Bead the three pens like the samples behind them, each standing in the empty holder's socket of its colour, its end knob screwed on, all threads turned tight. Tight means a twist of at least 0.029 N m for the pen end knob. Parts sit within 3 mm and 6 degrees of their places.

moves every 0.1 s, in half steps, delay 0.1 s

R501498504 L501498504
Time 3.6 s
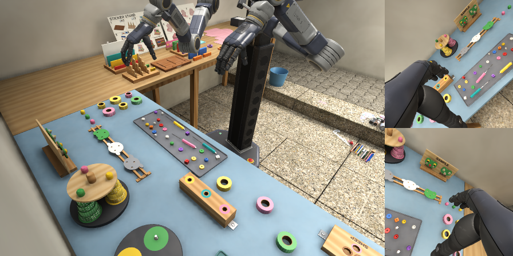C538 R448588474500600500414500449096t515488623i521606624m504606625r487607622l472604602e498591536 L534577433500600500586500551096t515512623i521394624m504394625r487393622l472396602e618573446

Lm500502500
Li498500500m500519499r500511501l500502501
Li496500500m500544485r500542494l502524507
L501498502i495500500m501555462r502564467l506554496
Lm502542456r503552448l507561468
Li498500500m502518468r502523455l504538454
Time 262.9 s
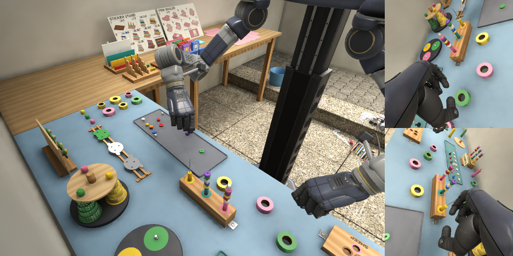C538 R493617402501600497539497408013t518527606i517566608m506544574r490541566l479539559e506603490 L573626329497600501599503488009t517470607i518436608m506456574r490460566l479461559e658599367

R465500602502472499500
R463500602502472499500
R464500600502472499500
R464500600502472499500e482474555
R464500600502472499500e472454573
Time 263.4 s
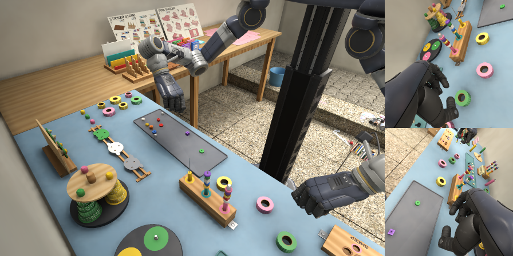C538 R483617429502600497562497422013t518527606i517566608m506544574r490541566l479539559e504600504 L573626329497600501599503488009t517470607i518436608m506456574r490460566l479461559e658599367

R462500601502474499500e473444576
R464500600502474499500e478438572
R466502601502472499500e482436566
R466504599500472500500e485432558
R466518595500474500500e489434550
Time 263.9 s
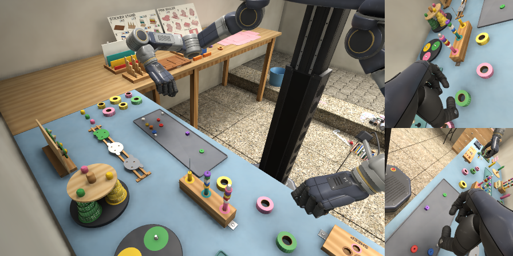C538 R472618457502600498580497441013t518527606i517566608m506544574r490541566l479539559e499583524 L573626329497600500599503488009t517470607i518436608m506456574r490460566l479461559e658599367

R468536589500474500500e490440539
R473556576500480500500e493456525
R480576556501490502500e501490508
R488592538e507520495
R495598519e506534482
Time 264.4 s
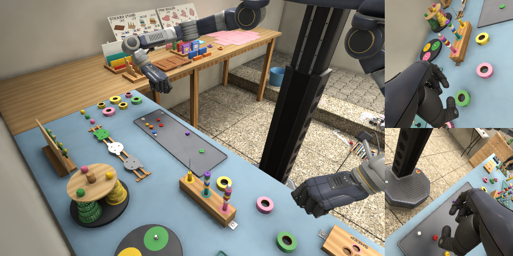C538 R465633478503600498589497455013t518527606i517566608m506544574r490541566l479539559e499577530 L573626329497600500599503488009t517470607i518436608m506456574r490460566l479461559e658598367

R500586506e501532478
R503562501
R502536499
R502514499
hold
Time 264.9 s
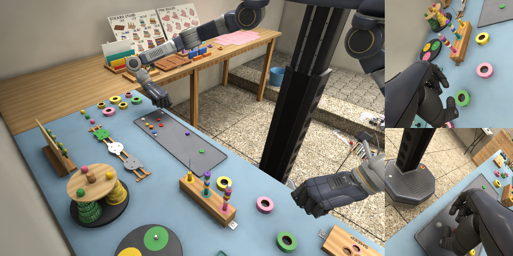C538 R464651479503600499589497455013t518527606i517566608m506544574r490541566l479539559e500582526 L573626329498600500599503488009t517470607i518436608m506456574r490460566l479461559e658598367

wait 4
R502498499
hold
hold
hold
R503522501
R503542501
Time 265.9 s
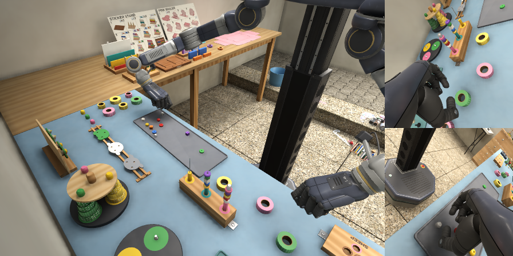C538 R464651479502600499589497455013t518527606i517566608m506544574r490541566l479539559e500583526 L573626329497600500599503488009t517470607i518436608m506456574r490460566l479461559e658598367

R503544501
R503536501
R503520501
hold
hold
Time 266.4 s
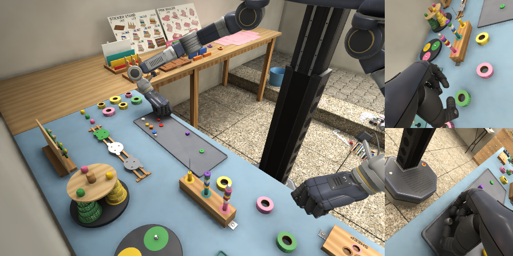C538 R464661479502600499589497455013t518527606i517566608m506544574r490541566l479539559e500586522 L573626329497600500599503488009t517470607i518436608m506456574r490460566l479461559e658598367

Rt500504500i500496500
Rt500505500i501495500
hold
Ri501495500
Ri500495500
Rt500502500i500495500
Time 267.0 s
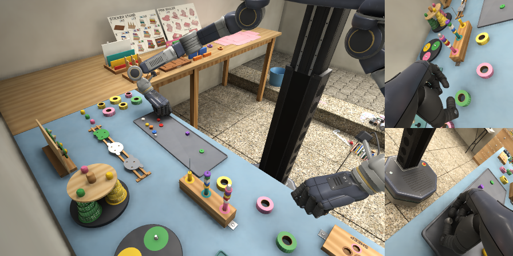C538 R464661479502600499589497455005t518532606i519560608m506544574r490541566l479539559e500586522 L573626329497600500599503488009t517470607i518436608m506456574r490460566l479461559e658598367

Rt500503500i500495500
Rt500500499i500499499
R502498499t500501498i500498498m500500497r500500498l500501498
R502492499r500500497
R502480499500502500500t501504499i501497499m500500497l501500497
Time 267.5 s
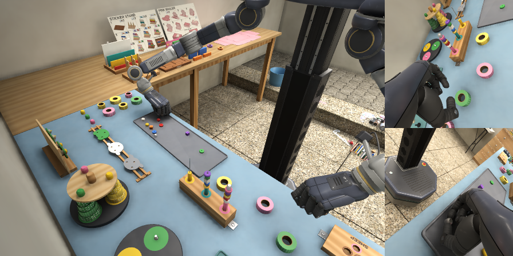C538 R464660479502600499589497455003t517533606i518557607m507544573r490541565l479539558e500586523 L573626329497600500599503488009t517470607i518436608m506456574r490460566l479461559e658598367

R506464493m500500497r500500497l501501498e496486512
R510454478500502500500m500500497r500500497l501501498e496484512
R520454450500504500500m500500497l500501498e496492502
R530460422500506500500t500502499m500500497r500501498e493498488
R535464407500506500500e489502479
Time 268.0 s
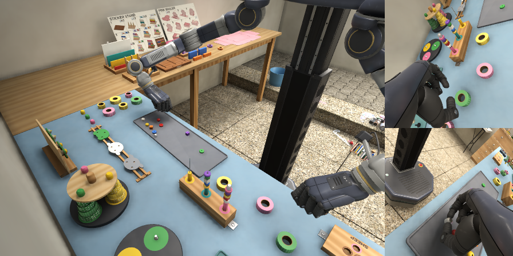C538 R467650471502600499588498452002t518534606i519557608m507544568r490541561l479540555e499583524 L573626329497600500599503488009t517470607i518436608m506456574r490460566l479461559e658598367

R535464407499506498500e486502471
R535464407499506498500e484500468
R535464407498506501500e482498462
R536464409498506501500e482496458
R536464409500506500500e482494451
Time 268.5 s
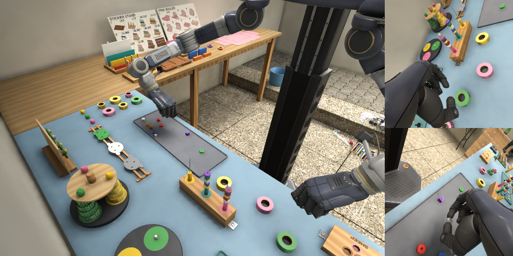C538 R477640444502600499585497448002t518534606i519557608m507544566r490541560l479540554e495583515 L573626329497600500599503488009t517470607i518436608m506456574r490460566l479461559e658598367

R535466407500506500500e479492446
R535466407498506501500e480490443
R536464409498506501500e482488441
R536464409e484486435
R535466407498504501500e488484429
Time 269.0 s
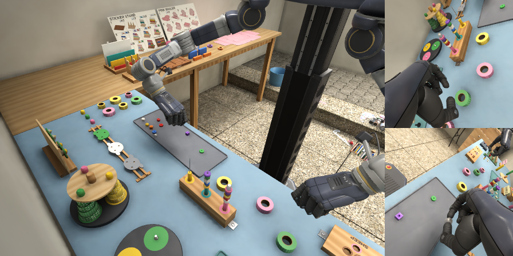C538 R486631418502600499582498443002t518534606i519557608m507544566r490541560l479540554e490580499 L573626329498600500599503488009t517470607i518436608m506456574r490460566l479461559e658599367

R535468407498506501500e491482428
R535472407500506500500e496482424
R535476407499506498500e501482419
R536480405497506499500e506480417
R536484405498506501500
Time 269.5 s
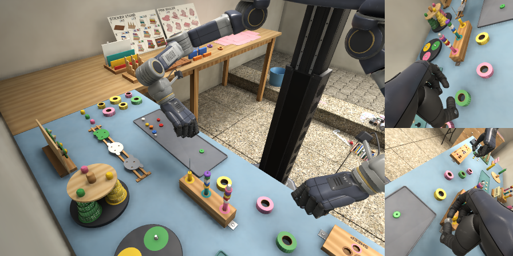C538 R496623391503600499579497439002t518534606i519557608m507544566r490541560l479540554e489574477 L573626329497600500599503488009t517470607i518436608m506456574r490460566l479461559e658599367

R536488405498506501500
R536492405498506501500
R535496407498506501500
R533498413498506501500e544478408
R528498432e541476426
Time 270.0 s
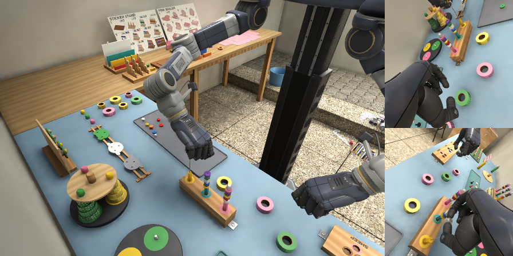C538 R506621364503600499576497435002t518534606i519557608m507544566r490541560l479540554e498569452 L573626328497600500599503488009t517470607i518436608m506456574r490460566l479461559e658599367

R518498455499502503500
R509498479
hold
hold
hold
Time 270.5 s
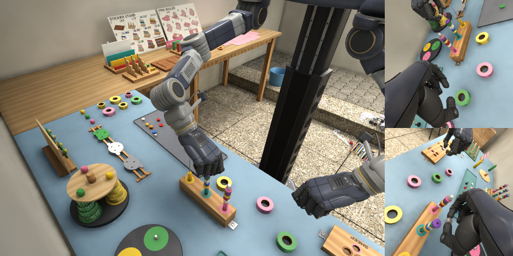C538 R509621354502600499575498434002t518534606i519557608m507544566r490541560l479540554e503567445 L573626328497600500599503488009t517470607i518436608m506456574r490460566l479461559e658599367

hold
hold
R500500506
hold
hold
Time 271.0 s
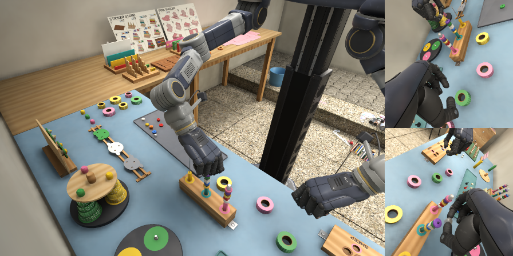C538 R509621355502600498575498434002t518534606i519557608m507544566r490541560l479540554e503567445 L573626328497600501599503488009t517470607i518436608m506456574r490460566l479461559e658599367

hold
R505502511
R509506516
R505508513
R503508507
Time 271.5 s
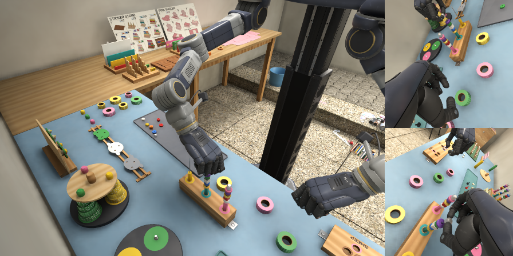C538 R510623356502600498575498434002t518534606i519557608m507544566r490541560l479540554e501569448 L573626328497600501599503488009t517470607i518436608m506456574r490460566l479461559e658598367

R502508506
R502506504
R501506502
R501504502
R502504504
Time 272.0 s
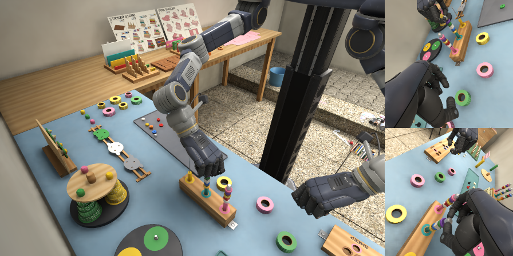C538 R510625357502600499575498434002t518534606i519557608m507544566r490541560l479540554e502570447 L573626328497600501599503488009t517470607i518436608m506456574r490460566l479461559e658598367

R502504504
hold
hold
hold
R497500503500536500500t500503499i500495498m500500499r500501498l500501499
R497500503500572500500i500495497m500501498l500501498e459512563
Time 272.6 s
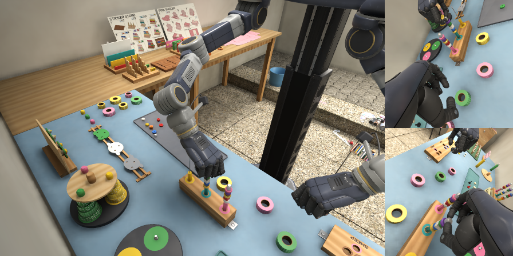C538 R510626356502600499572498431002t518534606i519557608m507544566r490541560l479540554e500571451 L573626328497600501599503488009t517470607i518436608m506456574r490460566l479461559e658598367

R499498507500580500500t501504498i501494497r500501497
R500498506499574498500m500501498l500501498
R502498504497570499500
R503500503499570498500e498512512
R503500503499572498500e517546499
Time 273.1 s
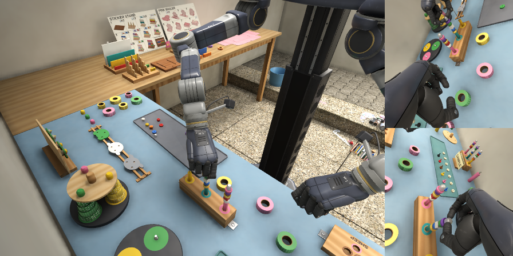C538 R510626357500600497509497400002t518534606i519557608m507545564r490543557l478542551e493571461 L573626329497600501599503488009t517470607i518436608m506456574r490460566l479461559e658599367

R502498504500574500500e532560489
R498498505500582500500
R498500505502594499500
R500500504503600501500
R502500504503604501500
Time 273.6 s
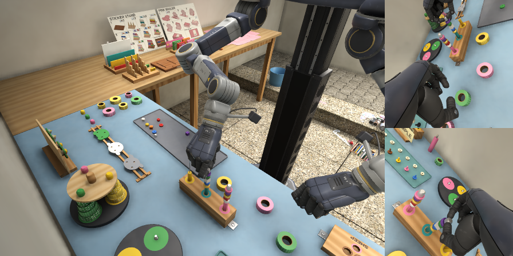C538 R510626357499600498436498423002t518534606i519557608m507545564r490543556l478542551e503580452 L573626329497600500599503488009t517470607i518436608m506456574r490460566l479461559e658598367

R502500506500606500500
R502500506503606501500e580476412
R502500506503596501500
R502498506502580499500
R502498506502570499500
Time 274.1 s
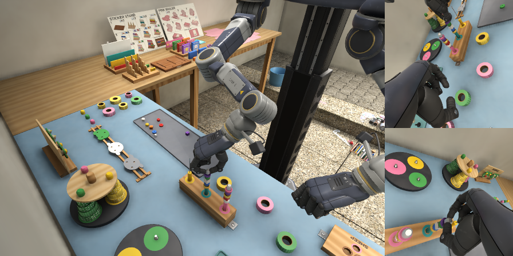C538 R510626357497600499400497507002t518534606i519557608m507545564r490543556l478542551e523575431 L573626328497600501599503488009t517470607i518436608m506456574r490460566l479461559e658599367

R503498507502552499500
R503498507500524500500
hold
hold
hold
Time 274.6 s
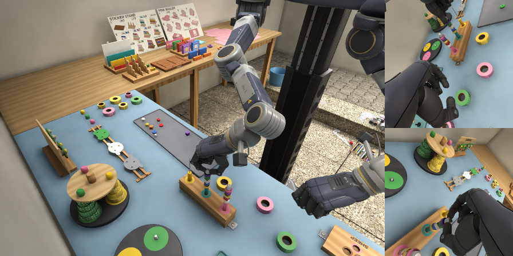C538 R510626358498600501407498537002t518534606i519557608m507545564r490543556l478542551e531571426 L573626328497600501599503488009t517470607i518436608m506456574r490460566l479461559e658599367

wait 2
Rt500502499i500497499 Lt500501500i500499500
R502498504t499500500i500499500
Rt500498500i500501500
Rt500497500i500503500
Rt501496500i500504500
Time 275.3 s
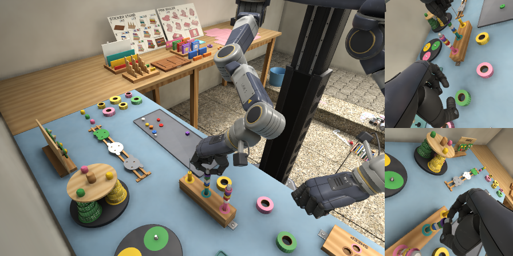C538 R510626358498600501407498537004t518532607i519558608m507545564r490543556l478542551e531571426 L573626328497600501599503488011t517471607i518435608m506456574r490460566l479461559e658599367

Rt500495501i499507500m500499503r500499502l500499501
Rt499498500m500499505r500499504l501498505
Rm500500506l500499503
Rm500500506r500497504l501499505
Rm500499505r500498504l500499504
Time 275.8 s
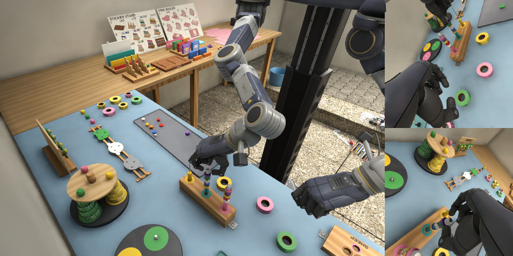C538 R510626358498600501407498537011t518528607i518565608m507544569r490541560l478540555e531571426 L573626328497600501599503488011t517471607i518435608m506456574r490460566l479461559e658599367

Rm500499504
Rr500500502l500499502
Rr500500502
Rl501500501
R500492504500496500500r500501501
R500482504500486500500r500501501
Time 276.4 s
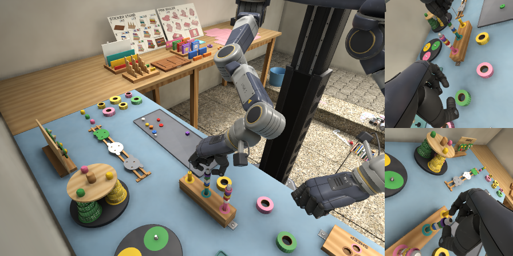C538 R510626358498600501407498536011t517528606i518565608m507543574r490539565l479539559e531571426 L573626328497600501599503488011t517471607i518435608m506456574r490460566l479461559e658599367

R499476507500478500500
R496472512500474500500
R492478523500470500500e445510534
R489490537500466500500
R488500544500464500500 L489496509
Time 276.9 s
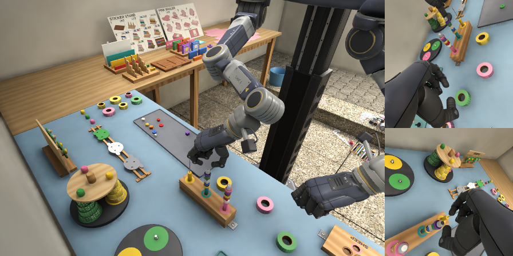C538 R509620361497600500401497513011t517528606i518565608m507543574r490540566l479539560e517575436 L573626328497600501599503488011t517471607i518435608m506456574r490460566l479461559e658599367

R487502547500464500500 L468494518500502500500
R487502547500464500500 L444492528500506500500
R489504546500462500500 L421488535498506501500e458486468
R489504546500462500500 L409486542498506501500e448482463
R489504546499462498500 L406486546500508500500e439484463
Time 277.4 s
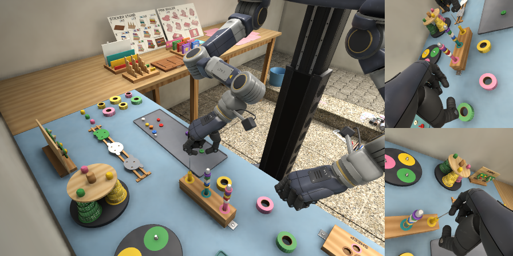C538 R506621373497600499403497477011t517528606i518565608m507543574r490540566l479539560e503582454 L558624335497600500599503485011t517471607i518435608m506456574r490460566l479461559e649596360

R489504546499462498500 L406486544500508500500e431484466
R488502544500464500500 L406486544500508500500e427482470
R488502544500464500500 L406486544499508503500e424480473
R487504547500462500500e476504577 L406486546499506503500e422478479
R487504547500462500500e479500578 L406486546500506500500
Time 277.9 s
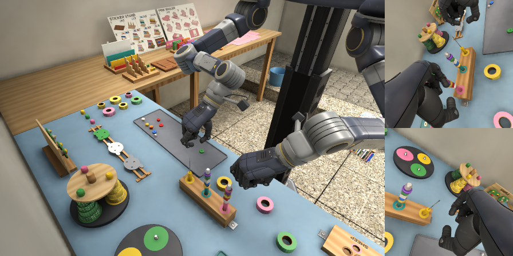C538 R502622385498600498417497444011t517528606i518565608m507543574r490540566l479539560e494585475 L532621347498600501597503477011t517471607i518435608m506456574r490460566l479461559e628591352

R489502546500464500500 L408486543500508500500
R488504544500464500500 L422488537499506503500
R488504544500462500500 L444490528499504503500
R491502545500462500500 L468492516
R490502543500462500500 L488496507
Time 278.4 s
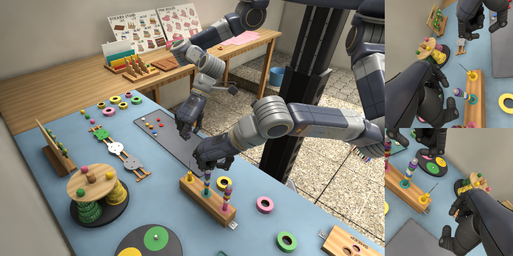C538 R498623397498600498443497418011t517528606i518565608m507543574r490540566l479539560e492586498 L510618356498600501596502471011t517471607i518435608m506456574r490460566l479461559e610585351

R488504544500464500500e500480567
R490504543502464499500
R490504543502462499500
R488504544500462500500
R488504544500462500500
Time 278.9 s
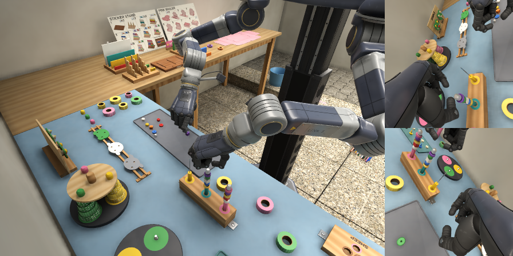C538 R495625409499600498476498403011t517528606i518565608m507543574r490540566l479539560e493580515 L509618356497600501596503472011t517471607i518435608m506456574r490460566l479461559e610585351

R489504541500464500500
R491502536500470500500
R495500528500476500500
R498500516500484500500e499490509
R500500506
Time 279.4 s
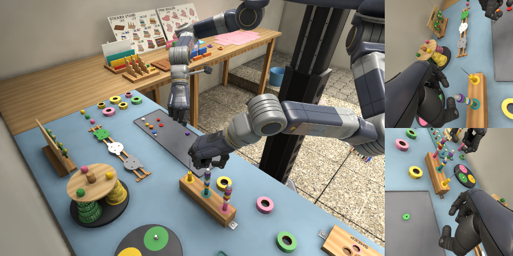C538 R492626419500600497504497400011t517528606i518565608m507543574r490540566l479539560e495576524 L509618357497600501596503472011t517471607i518435608m506456574r490460566l479461559e610586351

hold
L503498501
hold
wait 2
R504498498
hold
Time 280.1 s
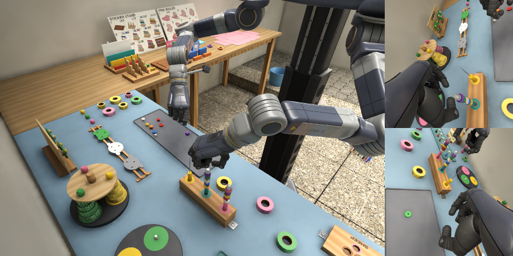C538 R492626419500600497505497400011t517528606i518565608m507543574r490540566l479539560e495576524 L510618357497600501596503472011t517471607i518435608m506456574r490460566l479461559e610586351

hold
hold
L503514501
L502530499
L504534498
L502530499e502508506
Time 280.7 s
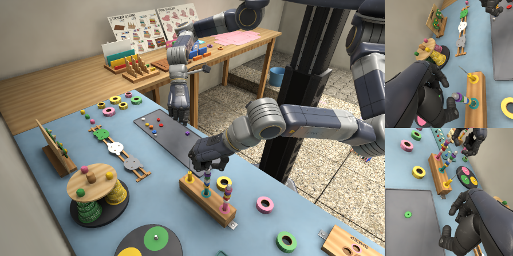C538 R493626419500600497505497400011t517528606i518565608m507543574r490540566l479539560e495576524 L510622356497600501596503472011t517471607i518435608m506456574r490460566l479461559e611588352

L502518499
R503500501
hold
L503498501500502500500
hold
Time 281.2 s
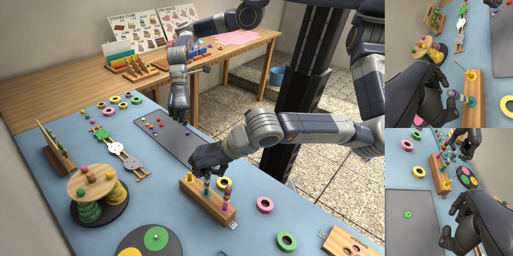C538 R493626419500600497505497400011t517528606i518565608m507543574r490540566l479539560e495576524 L510625356497600501596503471011t517471607i518435608m506456574r490460566l479461559e611588353

hold
Lt500499500i500501500
hold
L503498501500494500500
L503498503500462500500
L505500502500428500500
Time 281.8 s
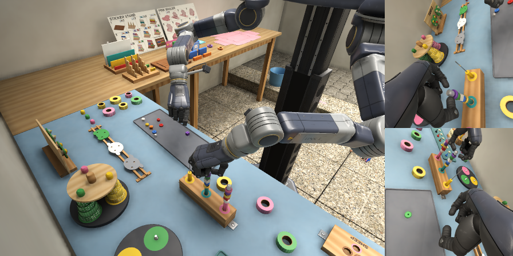C538 R493626419500600497505497400011t517528606i518565608m507543574r490540566l479539560e495576524 L510625356498600501599502483009t517470607i518435608m506456574r490460566l479461559e612589353

L505498502500414500500
L503498503500412500500
L503498501498410501500
L503498501498408501500e453510522
L503498501500408500500
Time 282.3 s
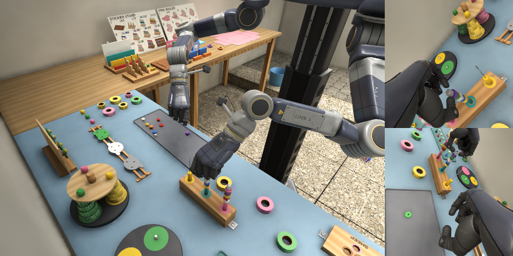C538 R493626419500600497505497400011t517528606i518565608m507543574r490540566l479539560e495576524 L511625356498600499578503562009t517470607i518436608m506456574r490460566l479461559e608595358

L503498501500408500500
L503500503500408500500e419486534
L503500503499406498500
L503498503499406498500
L503498503500408500500
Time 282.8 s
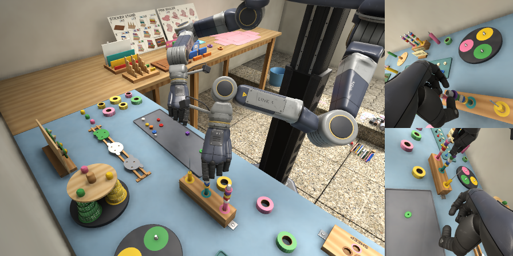C538 R493626419500600497505497400011t517528606i518565608m507543574r490540566l479539560e495576524 L511625357499600497501503600009t517470607i518436608m506456574r490460566l479461559e587592369

L503498503500416500500e427466544
L503500503500426500500
L503500503500438500500e447454524
L503498503502464499500
hold
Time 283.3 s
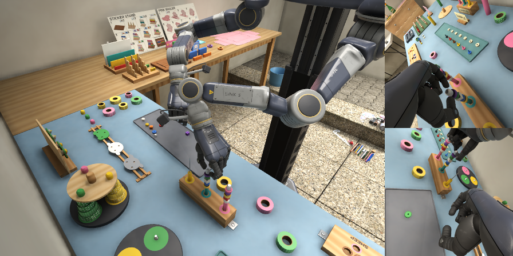C538 R492626419500600497505497400011t517528606i518565608m507543574r490540566l479539560e495576524 L511625357501600498442502581009t517470607i518436608m506456574r490460566l479461559e572583377

L504500498500500500500
L504500498
Lt500496500i500505500
hold
Li500505500
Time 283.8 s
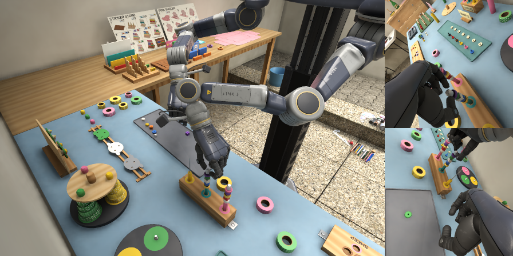C538 R493626419500600497505497400011t517528606i518565608m507543574r490540566l479539560e495576524 L511625357501600498442503581005t517468607i518439608m506456574r490460566l479461559e572582377

Lt500498500i501505500
Lt500498500i501505500
Lt500502499i500501499
Lt500499498i500502498m500500499r500500499l500500499
Lt500497497i500503497m501500497r500500497l501500497
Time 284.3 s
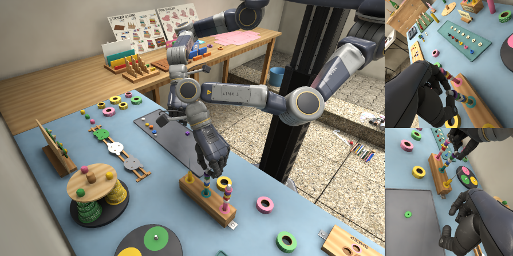C538 R493626419500600497505497400011t517528606i518565608m507543574r490540566l479539560e495576524 L511625357501600498442503581004t517468606i518442608m506456574r491460565l479461559e572582377

L504498500500510500500t501496498
L504498498500546500500t501496499i501504499m500500497r500500497l501499497e534516468
L505498496500580500500m500500497r500500497l501499497
L506500498500594500500i501505499m500500497
L504500498500596500500t500496499m500500497r499500497l500500498e581522444
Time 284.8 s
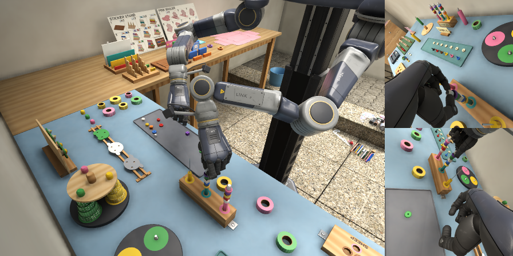C538 R493626419500600497505497400011t517528606i518565608m507543574r490540566l479539560e495576524 L511625357500600497490503599002t518466606i519443608m507456569r491460561l480460555e584588368

L504500498500598500500t500495498m500500497r499500497l500500498
L502500499500598500500
L502500499502596499500i501505497m500500497r500499498l500499498e583506461
L502500499502596499500
L500500500501598502500e567490469
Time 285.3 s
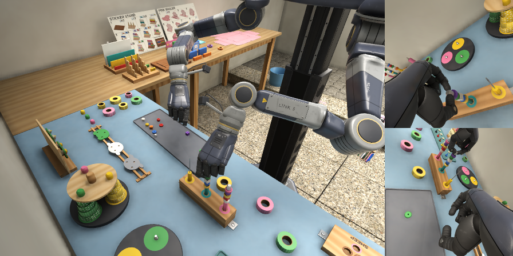C538 R493626419500600497505497400011t517528606i518565608m507543574r490540566l479539560e495576524 L511625356499600498574502567001t518466606i519443608m507456565r490459557l479460552e607591356

L500500500501596502500m500499498r500499499l500499499
L499500498502590499500
L499500498502586499500
L499500498503584501500r500498499
L499500498503584501500
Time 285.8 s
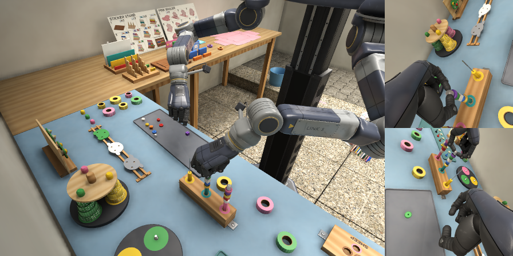C538 R493626419500600497505497400011t517528606i518565608m507543574r490540566l479539560e495576524 L510625356498600500599502487002t518466606i519443608m506455563r490458556l478459551e614585350

L498500501500588500500
L499500503500594500500
L501500502500594500500
L501500502500592500500
L502500504500576500500
